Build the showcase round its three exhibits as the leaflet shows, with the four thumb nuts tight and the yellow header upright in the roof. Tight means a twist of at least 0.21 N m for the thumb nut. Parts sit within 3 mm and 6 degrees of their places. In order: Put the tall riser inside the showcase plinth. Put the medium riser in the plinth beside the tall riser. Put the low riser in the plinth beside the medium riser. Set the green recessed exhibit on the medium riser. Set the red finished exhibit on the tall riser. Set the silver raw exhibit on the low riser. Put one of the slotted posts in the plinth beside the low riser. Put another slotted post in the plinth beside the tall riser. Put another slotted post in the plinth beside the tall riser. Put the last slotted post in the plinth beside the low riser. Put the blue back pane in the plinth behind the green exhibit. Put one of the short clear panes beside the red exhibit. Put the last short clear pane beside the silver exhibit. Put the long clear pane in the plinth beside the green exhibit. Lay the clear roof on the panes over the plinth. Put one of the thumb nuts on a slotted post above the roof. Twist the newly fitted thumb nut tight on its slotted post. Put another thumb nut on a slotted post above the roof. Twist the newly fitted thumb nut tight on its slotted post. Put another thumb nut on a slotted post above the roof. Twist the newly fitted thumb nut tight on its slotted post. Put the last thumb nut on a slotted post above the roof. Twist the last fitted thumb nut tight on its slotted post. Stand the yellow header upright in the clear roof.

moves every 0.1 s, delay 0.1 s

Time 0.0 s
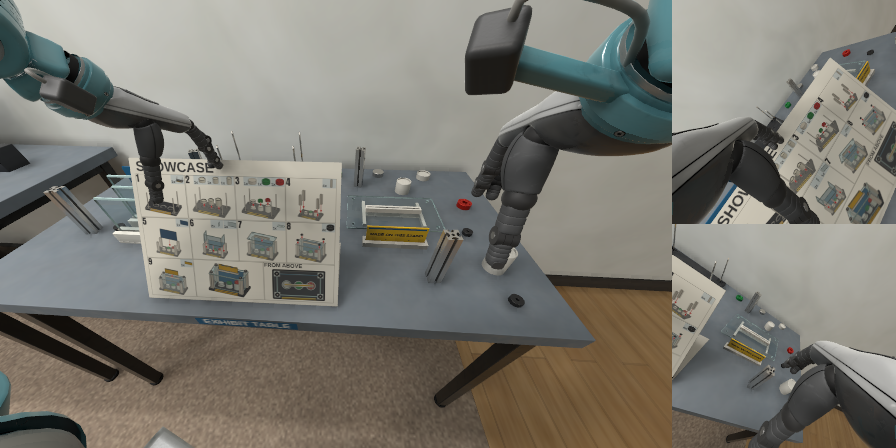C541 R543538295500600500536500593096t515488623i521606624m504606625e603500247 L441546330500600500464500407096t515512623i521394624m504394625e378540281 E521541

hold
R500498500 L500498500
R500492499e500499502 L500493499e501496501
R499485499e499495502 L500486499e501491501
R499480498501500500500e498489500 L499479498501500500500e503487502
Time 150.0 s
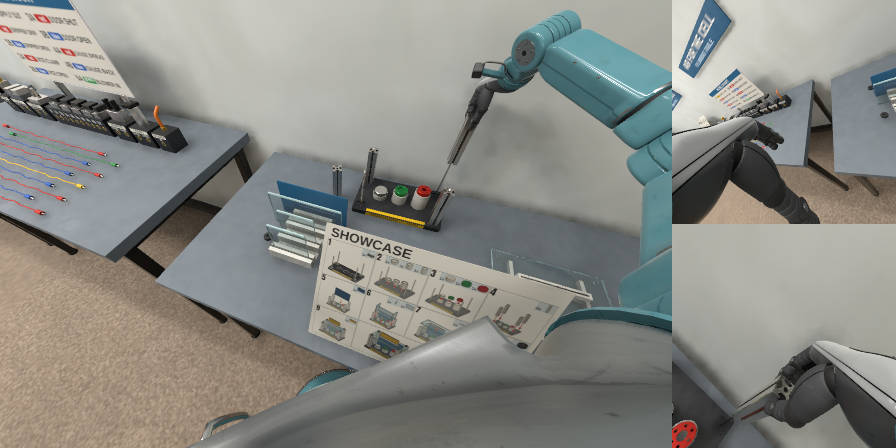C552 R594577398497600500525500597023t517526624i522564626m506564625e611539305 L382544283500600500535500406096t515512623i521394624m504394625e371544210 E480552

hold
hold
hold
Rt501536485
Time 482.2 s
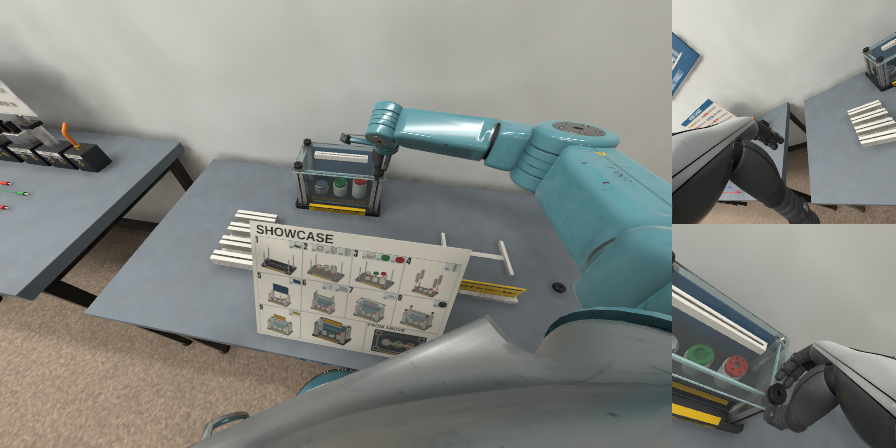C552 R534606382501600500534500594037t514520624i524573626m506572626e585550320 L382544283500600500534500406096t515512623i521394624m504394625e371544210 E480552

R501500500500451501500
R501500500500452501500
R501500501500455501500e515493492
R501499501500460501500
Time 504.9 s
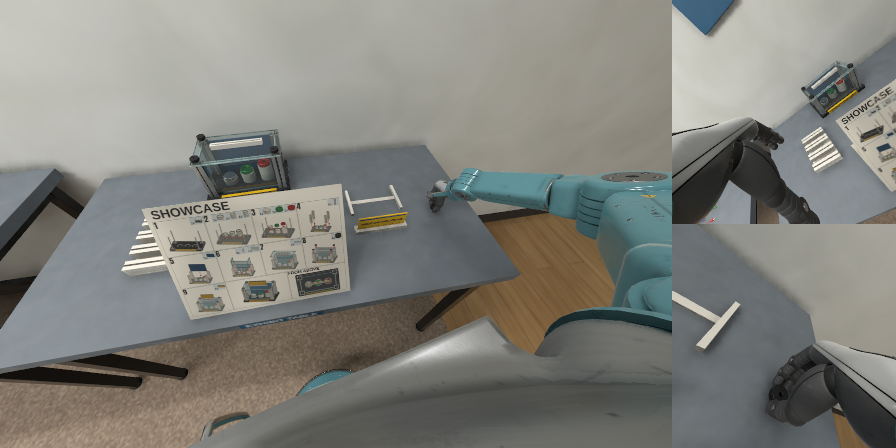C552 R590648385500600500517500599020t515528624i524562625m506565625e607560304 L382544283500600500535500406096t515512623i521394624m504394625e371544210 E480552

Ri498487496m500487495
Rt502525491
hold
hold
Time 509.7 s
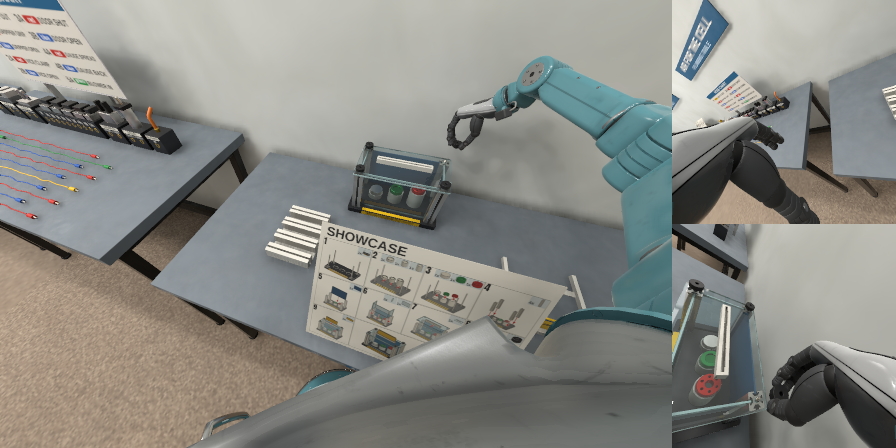C552 R591593398500600500450500586018t515529624i525560625m506564625e608542307 L382544283500600500534500406096t515512623i521394624m504394625e371544210 E480552

R493521505
R494526505
R497523503i496487495
R499514501
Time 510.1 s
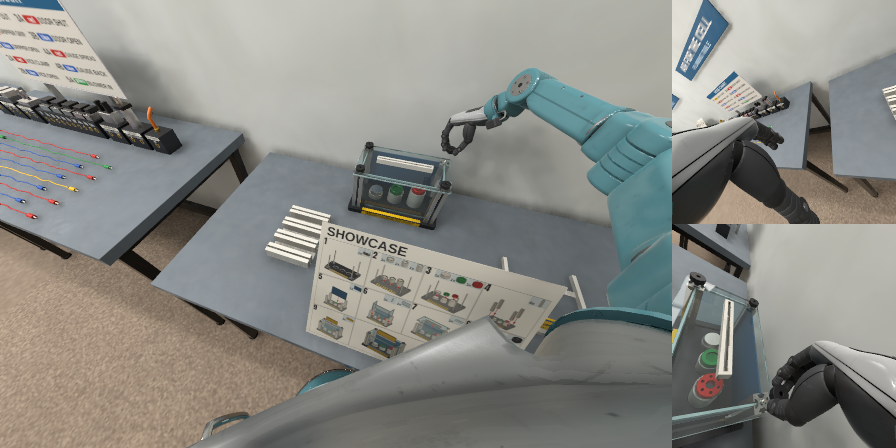C552 R589600399500600500449500586018t515529624i525560625m506564625e605545309 L382544283500600500534500406096t515512623i521394624m504394625e371544210 E480552

hold
hold
hold
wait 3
R501500499
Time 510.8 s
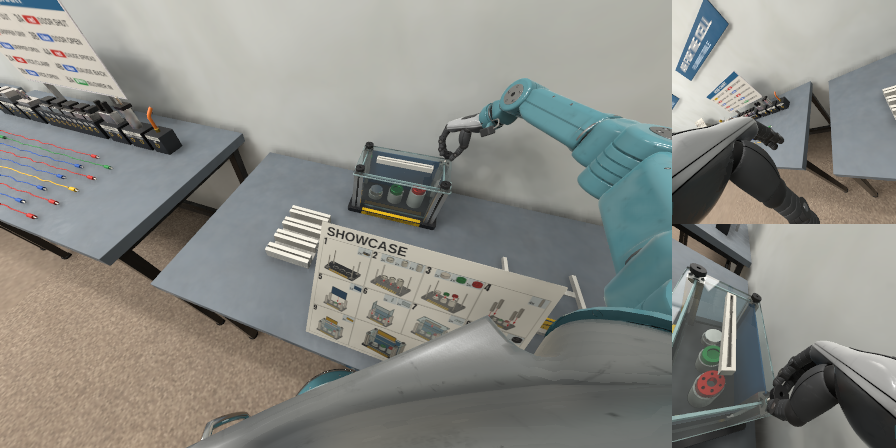C552 R589603400500600500449500586018t515529624i523561625m505564625e604547310 L382544283500600500535500406096t515512623i521394624m504394625e371544210 E480552

hold
hold
hold
R500503500
R499505500
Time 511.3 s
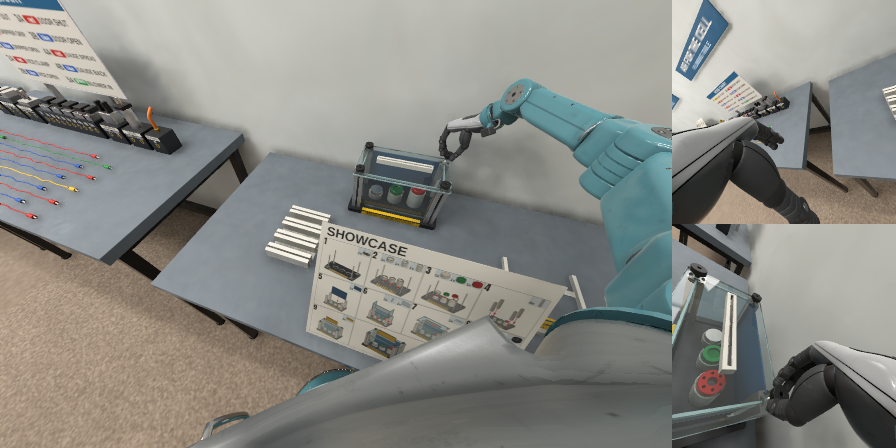C552 R589603399500600500449500586018t515529624i523561625m505564625e605547309 L382544283500600500535500406096t515512623i521394624m504394625e371544210 E480552

R499506500
R500505500
R500504500
R501504500t502524492i498487495
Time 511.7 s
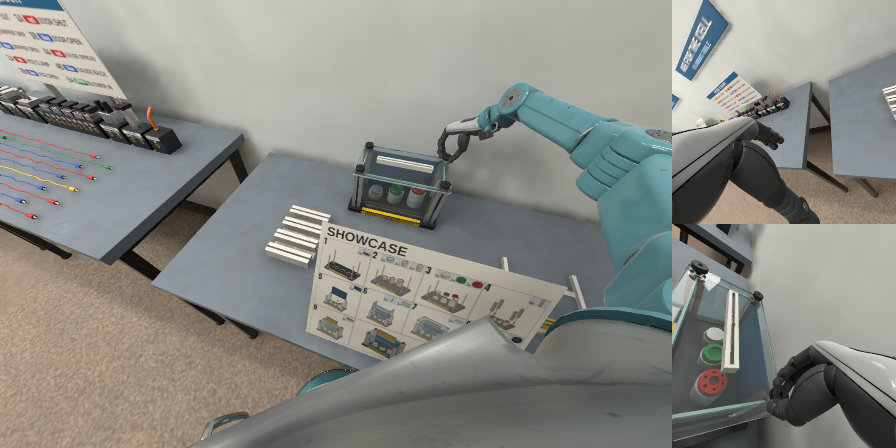C552 R589606399500600500449500586018t515529624i523561625m505564625e604548310 L382544283500600500535500406096t515512623i521394624m504394625e371544210 E480552

R501503500
hold
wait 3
R501503501500515499500
R501503501500529500500t501525491
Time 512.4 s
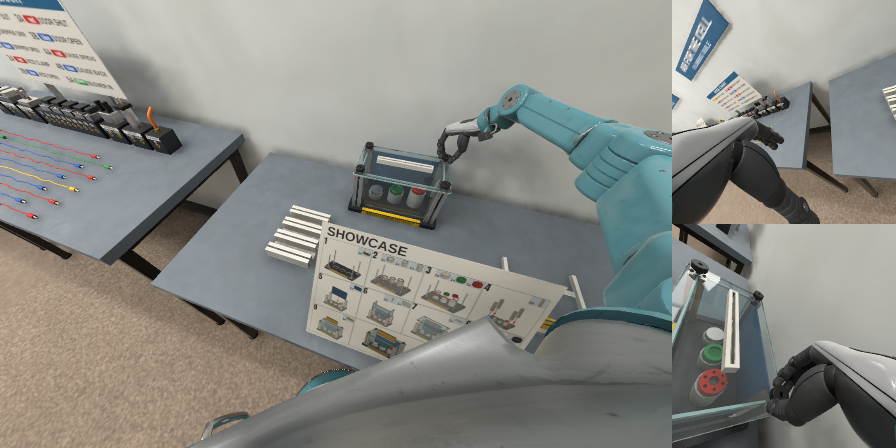C552 R589606400500600500449500586018t515529624i523560625m505564625e604548310 L382544283500600500535500406096t515512623i521394624m504394625e371544210 E480552

R501503501500536500500
R501503501500538500500
R501503501500539500500
R502503501500542500500e491507507
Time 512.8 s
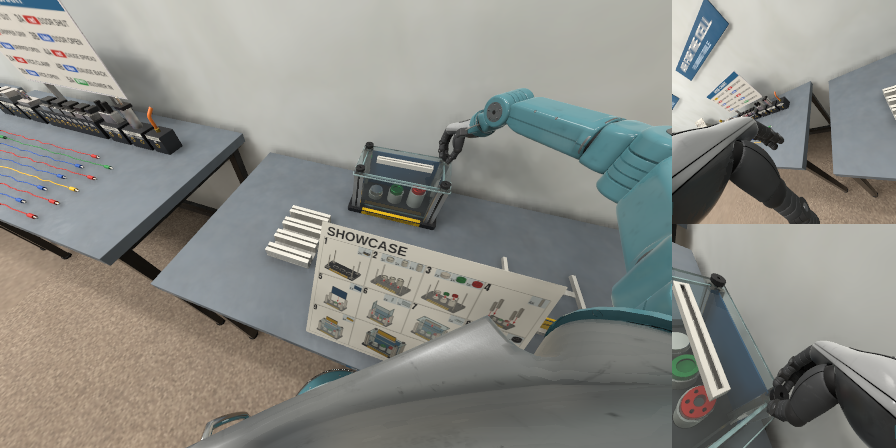C552 R589606400500600500493500600018t514529624i523560625m505564625e608545307 L382544283500600500535500406096t515512623i521394624m504394625e371544211 E480552

R502503501500548500500
R503503501500552500500
R503502501500553499500
R503502501499550499500
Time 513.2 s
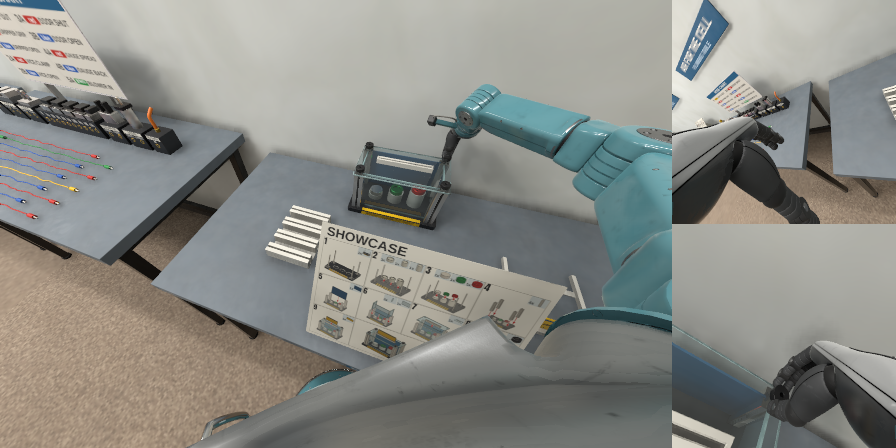C552 R589606401499600500555500583018t514529624i523560625m506564625e602548312 L382544283500600500535500406096t515512623i521394624m504394625e371544210 E480552

R503502501499544499500
R503502500500539499500
R502501499500528499500i499490496
R501498499
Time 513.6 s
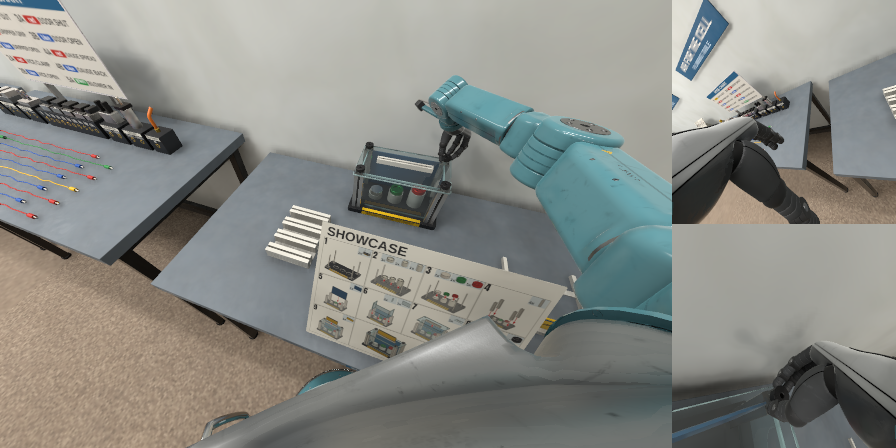C552 R590606401499600500594501533018t513528624i523559625m506563625e582549321 L382544283500600500535500406096t515512623i521394624m504394625e371544210 E480552

R501497499
hold
hold
R501499500t503524492i498491497m500489495
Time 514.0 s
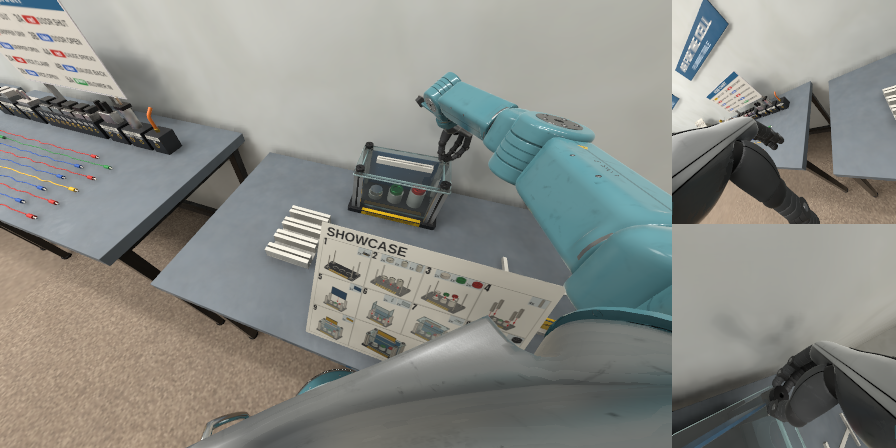C552 R589606401500600500597500523018t514528624i524559625m506563625e577549322 L382544283500600500535500406096t515512623i521394624m504394625e371544210 E480552

R501500500t501511497i499496499m500495498
Rt500499500i500501500m499500500
Rt500499500m500501500
R501500500500499500500t500499500i500502500m500502500
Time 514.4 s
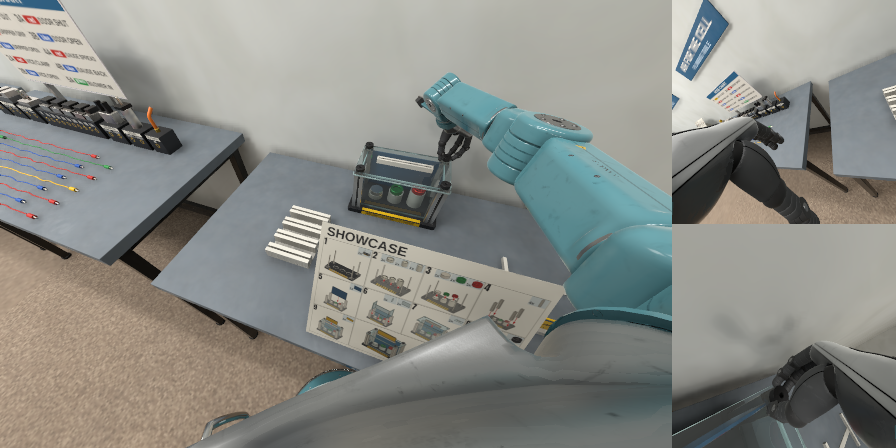C552 R590606401500600500597500523021t513526624i524560625m505564625e577549323 L382544283500600500534500406096t515512623i521394624m504394625e371544210 E480552

R501500500500496500500t500499500i500502500m500502500
R501501500500483500500t500497500i500504500m500504500e530499491
R500501499500469500500t501494499i500510500m500507500
R501501498500460500500m501505500
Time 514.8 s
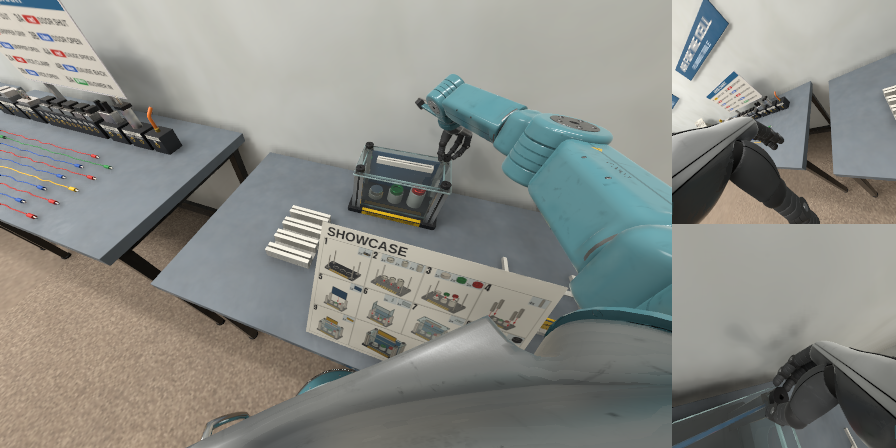C552 R590606401500600500592500538028t514523625i524564625m505568625e582549321 L382544283500600500535500406096t515512623i521394624m504394625e371544210 E480552

R500500499500454501500m501503500
R499499500500450501500t501501500
R499499500500448501500e534493477
R500499499500449501500
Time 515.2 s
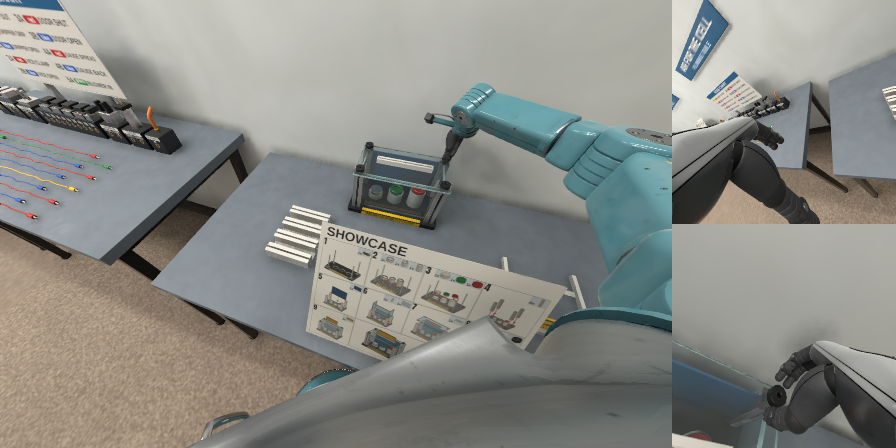C552 R590606400501600500549500587037t515520624i524571625m506572625e601548312 L382544283500600500534500406096t515512623i521394624m504394625e371544210 E480552

R500499500500454501500
R500500501501458501500
R500499501501461501500i499501500
R502499501500462500500
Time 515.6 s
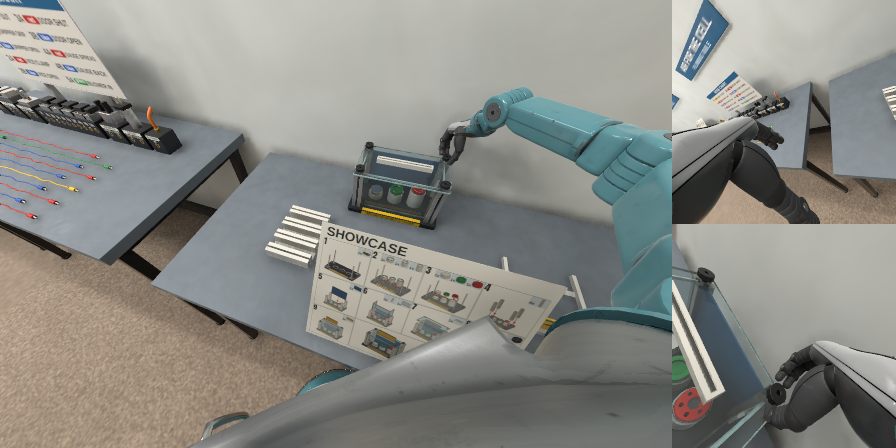C552 R590606400500600500480500598036t515521624i524572625m506572625e608548307 L382544283500600500535500406096t515512623i521394624m504394625e371544210 E480552

R501500501500465500500
R499501500501478500500
R499500500501491500500
R500499499500498500500
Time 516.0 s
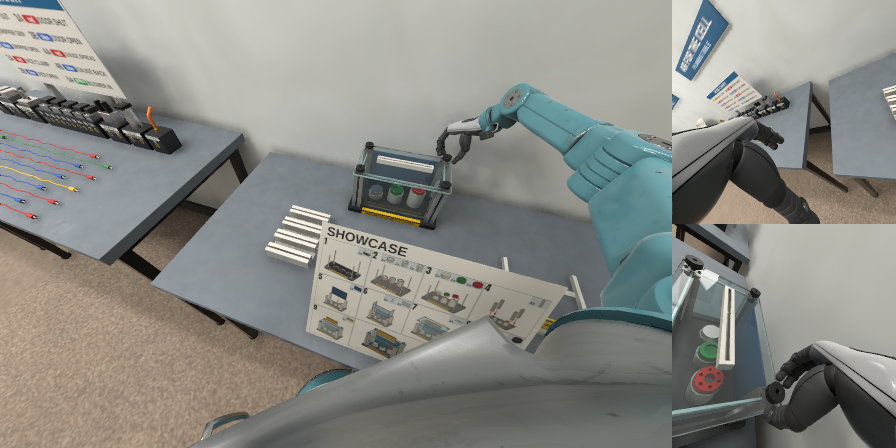C552 R590606400500600500449500586036t515521624i523572625m506572625e603550310 L382544283500600500535500406096t515512623i521394624m504394625e371544210 E480552

hold
Ri500501500
Rt500505500i500495500m500495500
R499501497500501500500t500510500i500490500
R498501497m500495500
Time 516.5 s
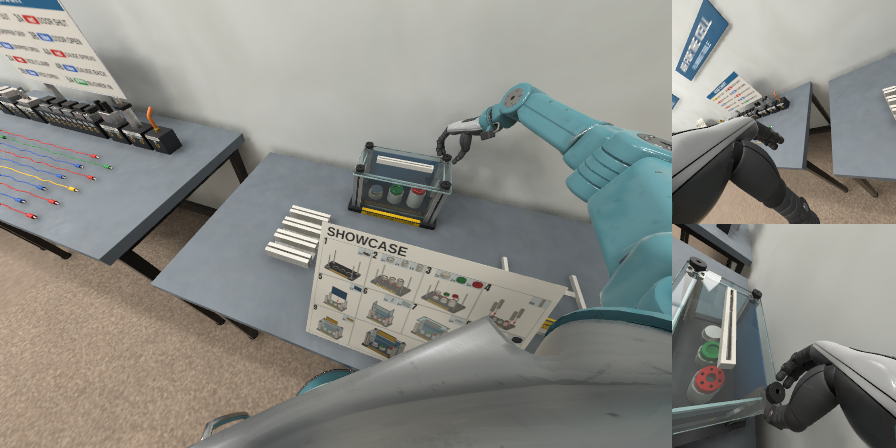C552 R590606400500600500448500586035t515522624i523572625m506571625e603550310 L382544283500600500534500406096t515512623i521394624m504394625e371544210 E480552

Rt500503500i500496500m500495500
R500500500500501500500t500498500i500499500m500498500
Rt501505499i500496499m500498499
R500500499500502500500t502513497i499493498m500496498
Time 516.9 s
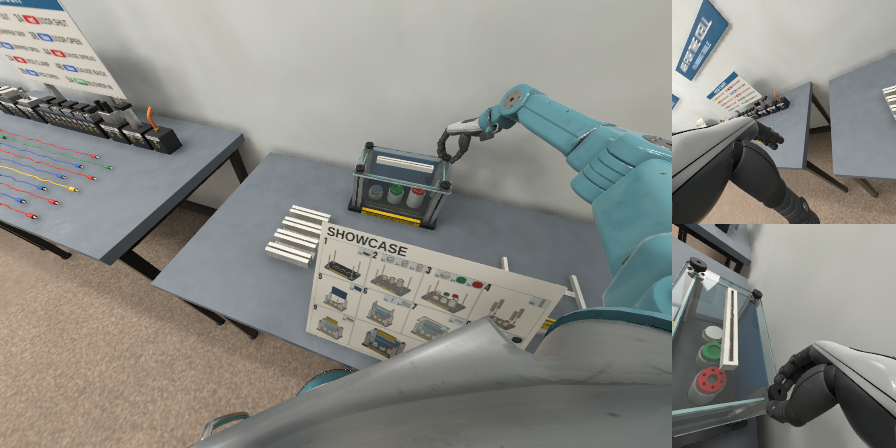C552 R590606400500600500450500586023t515527624i524566626m506565625e604550309 L382544283500600500535500406096t515512623i521394624m504394625e371544210 E480552

R500500499500505500500t501509498i499495499m500497499
R500500500500515500500t501509497i499494498m500496498
R500500500500527500500t501510497
R500500500500536500500t502511497i499492498m500494498
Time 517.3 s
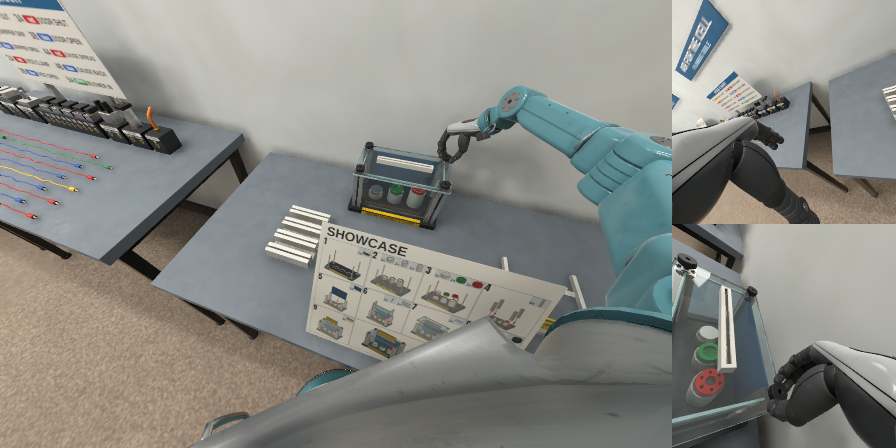C552 R590606400500600500459500591021t515529624i524565625m507565625e606549308 L382544283500600500535500406096t515512623i521394624m504394625e371544210 E480552

R500500500500539500500t502513497i499492498m499493498
R500500500500540500500t502515496i499491498
R499500500500543500500t502516495i498490497m499492497
R499500500500547500500
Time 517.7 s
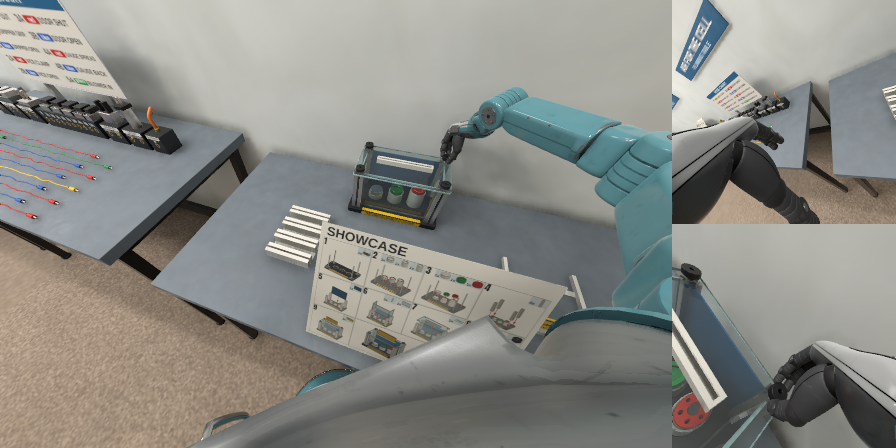C552 R590606399500600500511500599020t515530624i524565625m506564625e608547306 L382544283500600500535500406096t515512623i521394624m504394625e371544210 E480552

R500500501500550500500
R500500501501550500500
R500500501501548500500
R500499501500545500500
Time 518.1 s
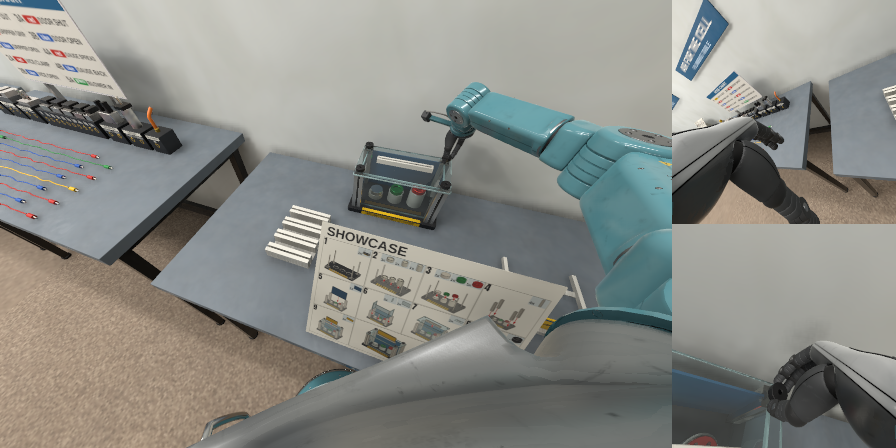C552 R589606400500600500572500570020t514529624i524564625m506564624e598549314 L382544283500600500535500406096t515512623i521394624m504394625e371544210 E480552

R500499501499539500500
R500500500500524500500
R500500500500510500500
R500499500t504515496i499493498m500495498
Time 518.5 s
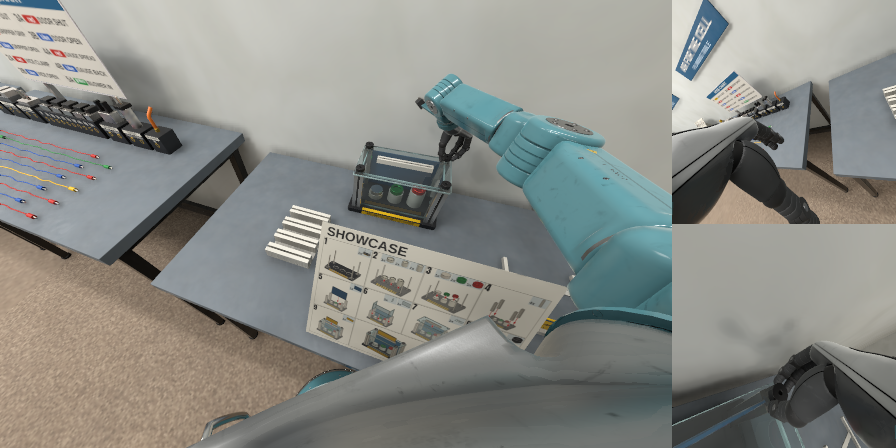C552 R590606400500600500597500524020t513529624i524564625m506564624e580550321 L382544283500600500535500406096t515512623i521394624m504394625e371544210 E480552

Rt503512497i499494499m500496499
Rt503512497
R500500500500499500500t501506498i500497499m500498499
R500500500500498500500t499500500i500500499m500499500
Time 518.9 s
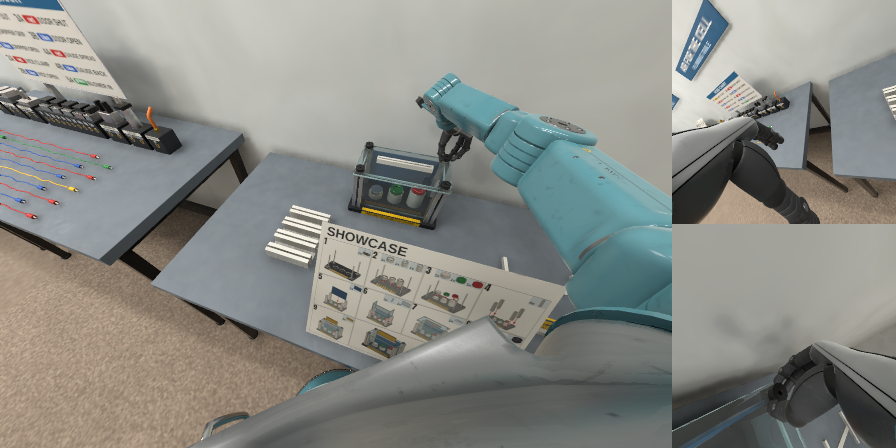C552 R589606400500600500598500522020t514529624i524564625m506564625e578550322 L382544283500600500534500406096t515512623i521394624m504394625e371544210 E480552

R500500500500489500500t500499500m500501500
R500500500500473500500t500499500i500501500m500502500e540498486
R500500499500461500500t500498500i500502500m500502499
R500501498500454500500t500498499i500503500m500502499
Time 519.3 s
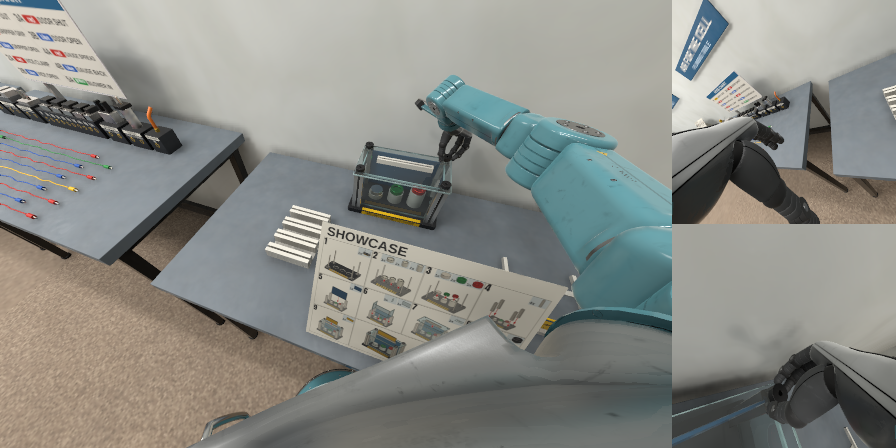C552 R589606400500600500592500540023t514527624i524565625m506566625e587550319 L382544283500600500534500406096t515512623i521394624m504394625e371544210 E480552

R500501499500450501500t500495500i500506500m500505500
R500500499499448501500
R501499500500449501500t501497501m501504501
R501500500500453501500
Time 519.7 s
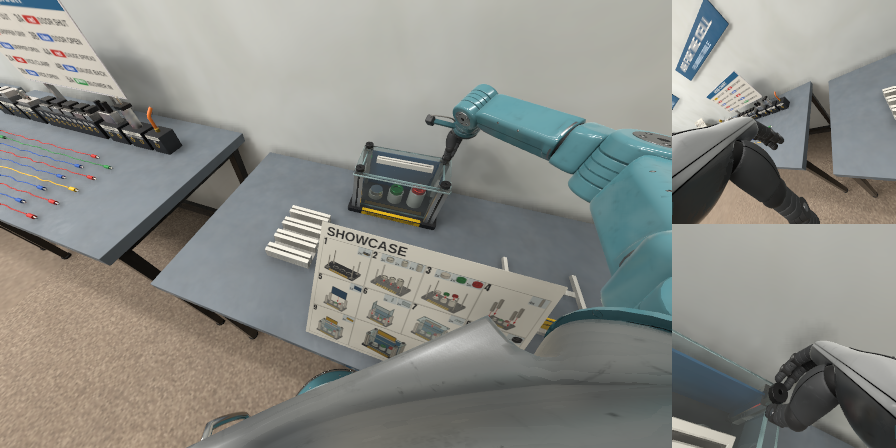C552 R589606399500600499545500589033t514523624i524571625m506570625e604549309 L382544283500600500534500406096t515512623i521394624m504394625e371544210 E480552

R501500500500458501500
R501500501501460501500m500501500
R502500501501461501500
R501500501500463500500
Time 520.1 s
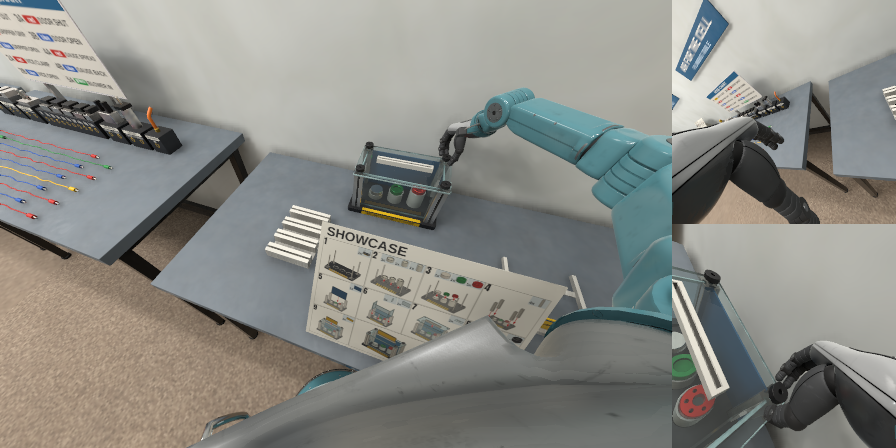C552 R590606399500600500483500599035t515521624i524572625m507572625e609549306 L382544283500600500535500406096t515512623i521394624m504394625e371544210 E480552

R500500500500474500500
R499500500
hold
hold
